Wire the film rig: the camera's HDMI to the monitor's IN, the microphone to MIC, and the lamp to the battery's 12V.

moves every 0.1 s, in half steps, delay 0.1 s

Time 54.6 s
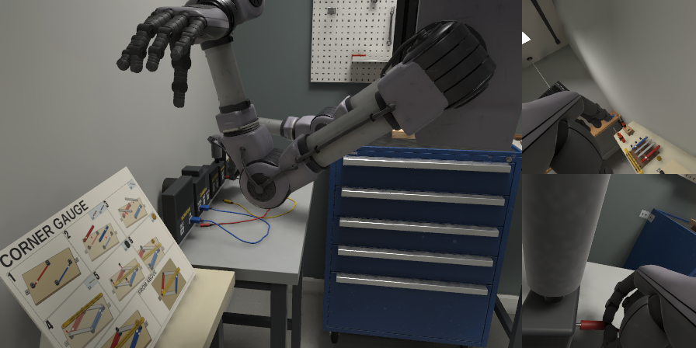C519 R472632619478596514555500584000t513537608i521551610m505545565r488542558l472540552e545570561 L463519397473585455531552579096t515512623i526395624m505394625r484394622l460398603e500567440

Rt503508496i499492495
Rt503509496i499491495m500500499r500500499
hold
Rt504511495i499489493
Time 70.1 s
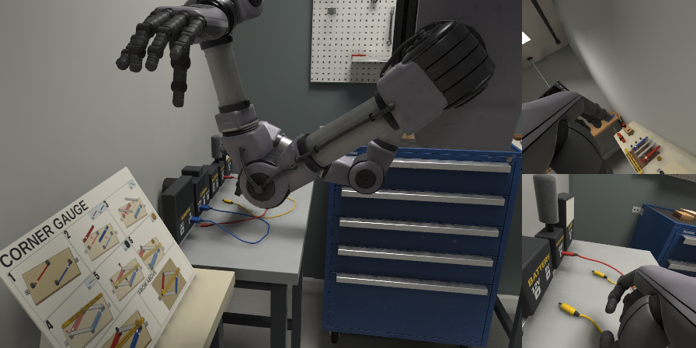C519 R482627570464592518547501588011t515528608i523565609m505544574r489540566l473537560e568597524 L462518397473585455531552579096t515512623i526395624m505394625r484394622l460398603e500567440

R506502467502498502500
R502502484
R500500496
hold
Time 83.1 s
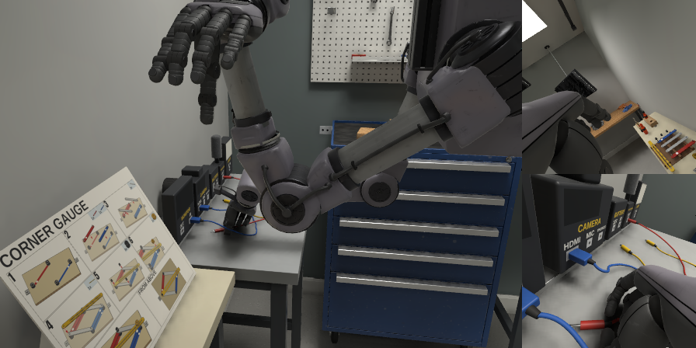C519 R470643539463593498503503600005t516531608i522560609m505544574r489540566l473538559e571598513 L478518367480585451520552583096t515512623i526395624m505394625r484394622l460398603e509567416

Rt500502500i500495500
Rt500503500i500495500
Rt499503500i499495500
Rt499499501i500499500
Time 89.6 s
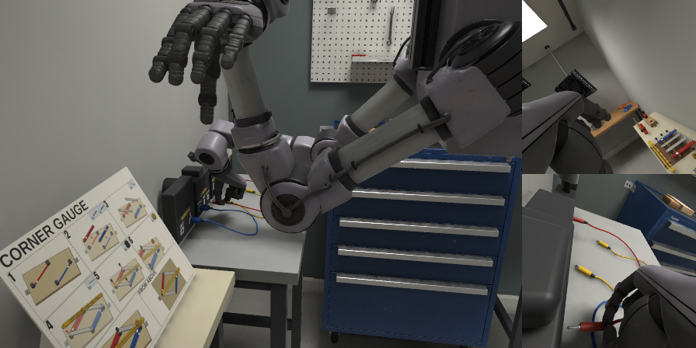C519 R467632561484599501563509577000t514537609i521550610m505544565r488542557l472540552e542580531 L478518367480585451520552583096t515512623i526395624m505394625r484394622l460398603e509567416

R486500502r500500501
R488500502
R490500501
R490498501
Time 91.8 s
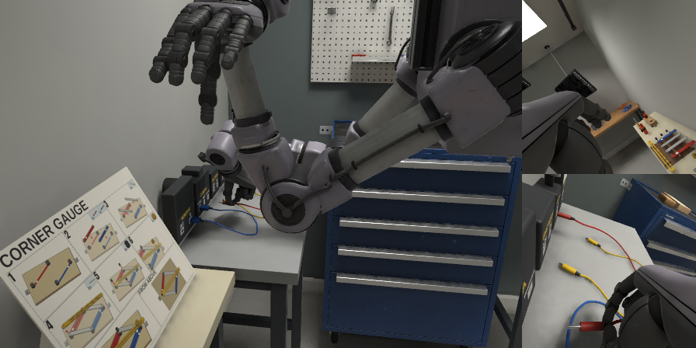C519 R476631559484599501563509577000t514537609i521550610m505545564r488542557l472540552e549585531 L478518367480585451520552583096t515512623i526395624m505394625r484394622l460398603e509567416

hold
R488500500
R473498503500498502500
R461498505
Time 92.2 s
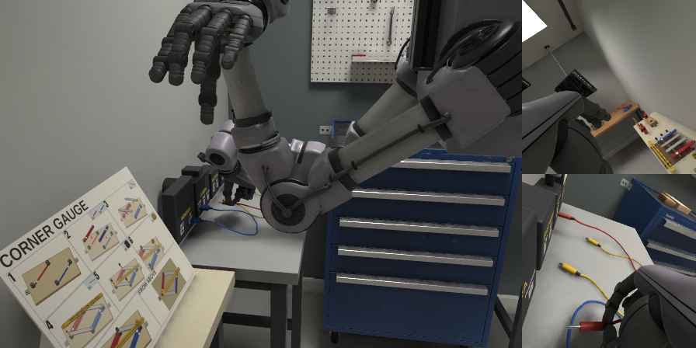C519 R474631559484599501563509577000t514537609i521550610m505545564r488542557l472540552e547584531 L478518367480585451520552583096t515512623i526395624m505394625r484394622l460398603e509567416

R461498507500498502500
R465498506m500499501r500500501
R475500505
R484500502500500502500
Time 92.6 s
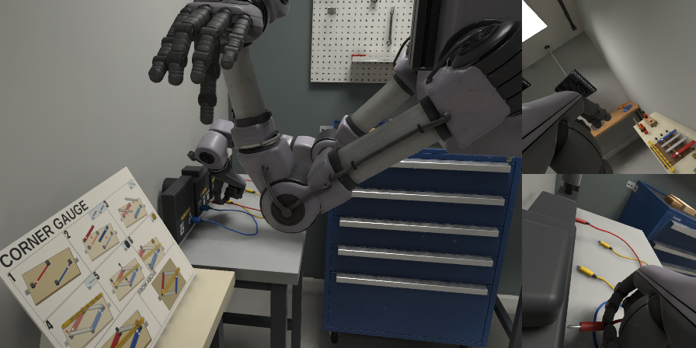C519 R466631561483599501562510578000t514537609i521550610m505544565r488542558l472540552e540578531 L478518367480585451520552583096t515512623i526395624m505394625r484394622l460398603e509567416

R488500500
R490500501
R488498500
R486496500
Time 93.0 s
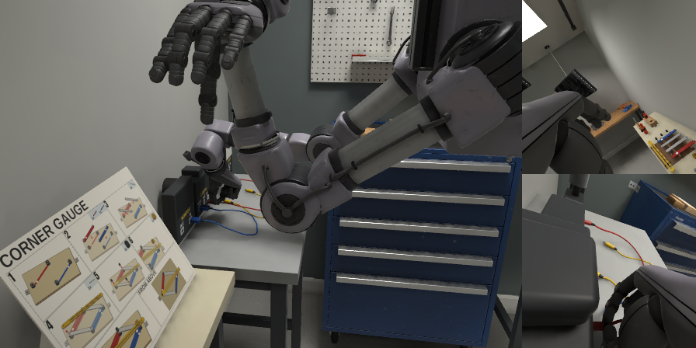C519 R463631561482598500562511578000t514537609i521550610m505544565r488542558l472540552e538576531 L478518367480585451520552583096t515512623i526395624m505394625r484394622l460398603e509567416

R486496500t503506497
Rt503507497i500493496m500501499r500500499
Rt503508496i499492495m500501498l500500499
Ri499492494r500501498l500501499
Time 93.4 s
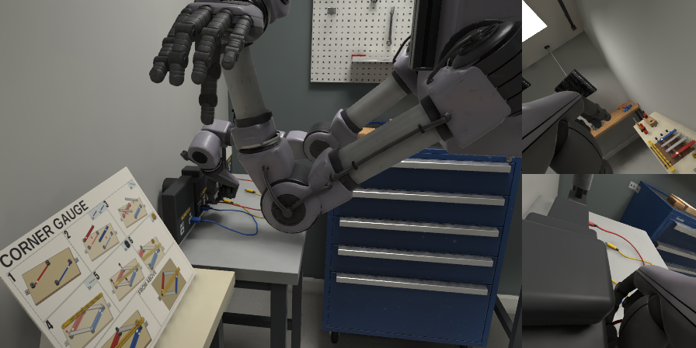C519 R462631561482598500562511578000t513537609i521551610m505545564r488542557l472540552e536575531 L478518367480585451520552583096t515512623i526395624m505394625r484394622l460398603e509567416

Rt503509495i499491494
Rt504512494i499488492
R490498501t505518490i499483487m500500501r500500501
R484496500t506522486i499480483
R480494499m500500499r500499500
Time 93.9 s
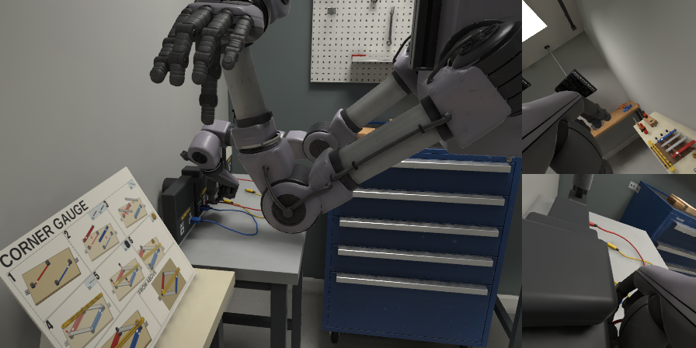C519 R462631561483598501562510578000t513538609i521551610m505545564r488543556l472540551e536575531 L478519367480585451520552583096t515512623i526395624m505394625r484394622l460398603e509567416

R476492497i498479483m500500499r500500499
R474492497t507520487
R476492497
R478490497
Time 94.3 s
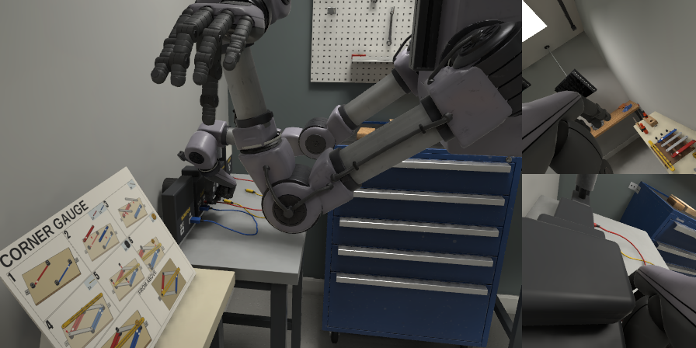C519 R460632561483599501562510577000t511540608i521551611m505545563r488543556l472540551e533571531 L479519368480585451520552583096t515512623i526395624m505394625r484394622l460398603e509567416

hold
hold
R494496497
R506500499
R508500497
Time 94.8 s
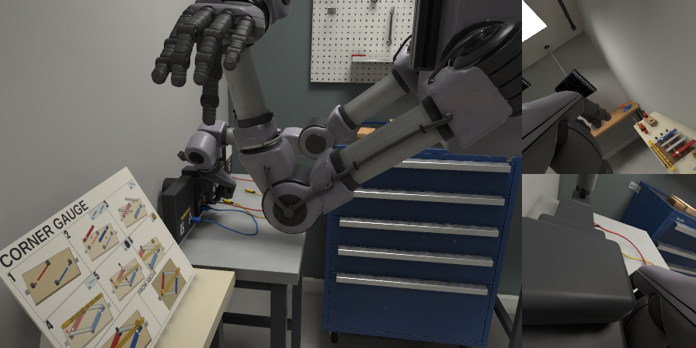C519 R460632561482598501562511578000t511540608i521551611m505545563r488543556l472540551e535574531 L478519368480585451520552583096t515512623i526395624m505394625r484394622l460398603e509567416

R506502497
hold
hold
hold
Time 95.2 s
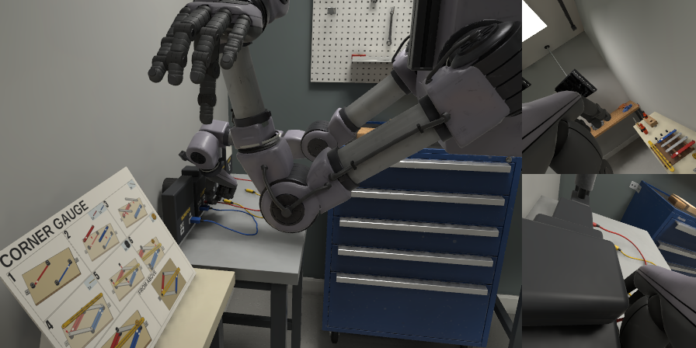C519 R460632562482598501562511578000t512540608i521551611m505545563r488543556l472540551e535574531 L478518367480585451520552583096t515512623i526395624m505394625r484394622l460398603e509567416

hold
R502500498500500500500
hold
hold
R502502498
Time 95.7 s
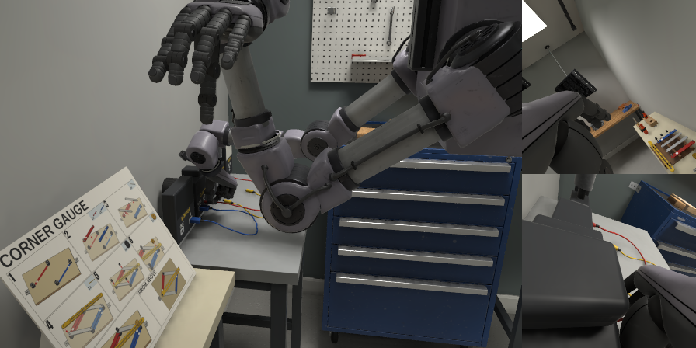C519 R461631562482598501562511578000t512540608i521551611m505545563r488543556l472540551e535574531 L478518368480585451520552583096t515512623i526395624m505394625r484394622l460398603e509567416

Rt507520487i498479482
Rt506516490i499483486m500500502r500499501l500499501
Rt505505496i500496494m500499506r500499505l501498505
Rt504495499i501507498m500499510r500497509l500499506
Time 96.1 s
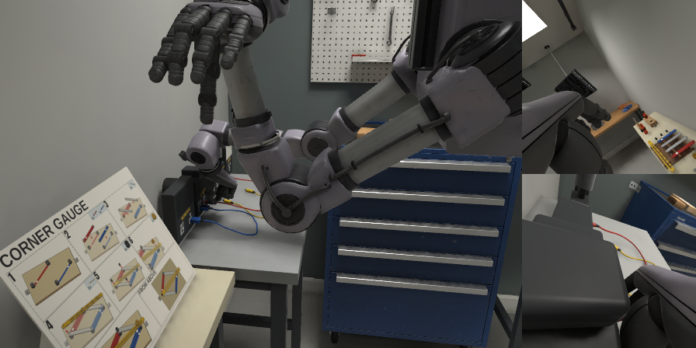C519 R461632562482598501562511578000t512539608i521551610m505545565r488542557l472539553e535574531 L478518368480585451520552583096t515512623i526395624m505394625r484394622l460398603e509567416

Rt504493500i501509499m500499508l500499505
Rt503493501i501509501m500500505r500499505l500499504
Ri500505501m500500502
Rt500499500i500501500
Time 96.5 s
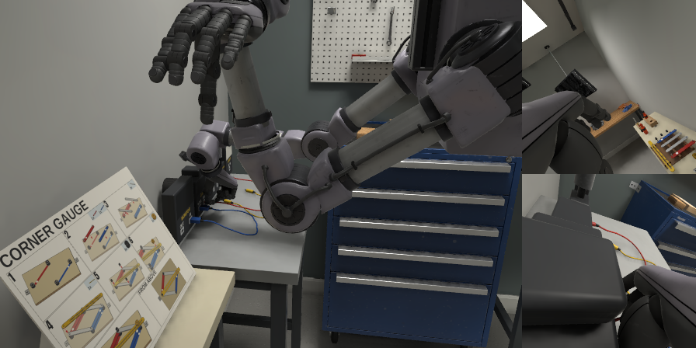C519 R461632561482598501562511578005t516532608i522561610m505544574r489540565l473538559e535574531 L478518367480585451520552583096t515512623i526395624m505394625r484394622l460398603e509567416

hold
R506492499t499497500i500503500
R512482498i500504500
R516478498
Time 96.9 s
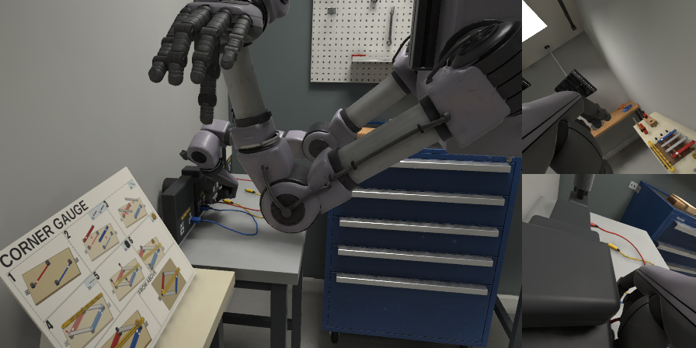C519 R462630561482598501562511578007t516531608i522562610m505544574r489540566l473538559e536575531 L478518367480585451520552583096t515512623i526395624m505394625r484394622l460398603e509567416

R514478498t500498500
R508486499
hold
R500500500
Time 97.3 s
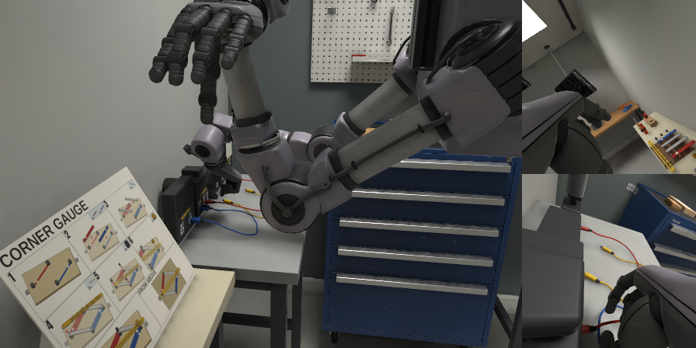C519 R464627561482598501562511578011t515528608i522565610m505544574r489540566l473538559e539578531 L478518367480585451520552583096t515512623i526395624m505394625r484394622l460398603e509567416

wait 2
B502494496
B505481489
B508466480
B510454472
